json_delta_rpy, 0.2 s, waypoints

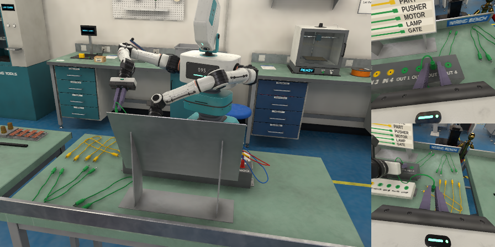R 577 -250 206, 70 27 -66, 33 -94 -3, 12. L 700 13 95, 74 24 -63, 33 -95 2, 27. Base. Camera 1644 709 725, -81 -43 -39, -48 88 3

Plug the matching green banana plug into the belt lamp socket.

{"right": {"grip": 0.00}, "left": {"position": {"x": -1.7, "y": -0.3, "z": 0.6}, "rotation": {"roll": -0.4, "pitch": 0.7, "yaw": 0.0}}}
